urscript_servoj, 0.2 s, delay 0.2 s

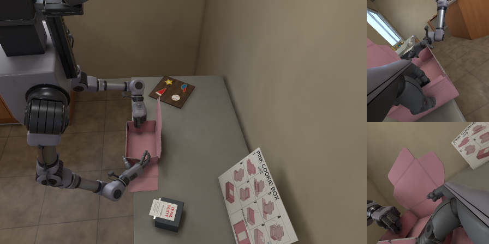R joints -19 -4 60 -54 62 105, 302 -51 74, 17 98 -14, 97 -14 21, 96, tips 14 -19 120, 26 104 125, 5 109 125, -11 40 66, -27 38 60. L joints -2 17 77 -116 86 73, 336 173 54, -2 -18 -98, 8 98 -18, 17, tips 15 -31 124, 22 -63 125, 5 -63 125, -11 -41 62, -27 -38 56. Torso joints 579. Base. Camera 266 -819 1252, 22 61 -76, 97 -24 8
servoj([-0.3377, -0.0636, 1.0483, -0.9437, 1.0754, 1.8294]) # right
rq_move(0) # right
set_thumb([0.014, -0.019, 0.120]) # right
set_index([0.026, 0.104, 0.125]) # right
set_middle([0.005, 0.109, 0.125]) # right
set_ring([-0.011, 0.040, 0.066]) # right
set_little([-0.027, 0.038, 0.060]) # right
servoj([-0.0353, 0.2909, 1.3388, -2.0280, 1.5071, 1.2796]) # left
rq_move(210) # left
set_thumb([0.015, -0.031, 0.124]) # left
set_index([0.022, -0.063, 0.125]) # left
set_middle([0.005, -0.063, 0.125]) # left
set_ring([-0.011, -0.041, 0.062]) # left
set_little([-0.027, -0.038, 0.056]) # left
set_torso([0.579])
set_base([0.000, 0.000, 0.0000])

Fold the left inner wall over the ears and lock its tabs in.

servoj([-0.3371, -0.0627, 1.0498, -0.9431, 1.0726, 1.8332]) # right
set_thumb([0.014, -0.018, 0.121]) # right
set_index([0.026, 0.106, 0.125]) # right
set_middle([0.005, 0.108, 0.125]) # right
set_ring([-0.011, 0.040, 0.067]) # right
servoj([-0.0364, 0.2651, 1.3471, -2.1204, 1.4901, 1.2957]) # left
rq_move(255) # left
set_thumb([0.021, -0.073, 0.102]) # left
set_index([0.020, -0.042, 0.117]) # left
set_middle([0.005, -0.044, 0.116]) # left
set_ring([-0.012, -0.042, 0.059]) # left
set_little([-0.027, -0.038, 0.054]) # left
set_base([0.000, 0.000, -0.0002])
